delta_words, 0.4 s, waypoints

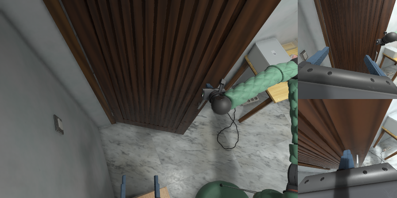R 337 941 501, -1 60 80, 100 0 2, 0. L -20 774 24, -3 7 100, 96 26 1, 110. Camera 2193, 1 91 41, 100 -1 0

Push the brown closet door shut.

R right 4 away 12 L right 0 tipaway 0
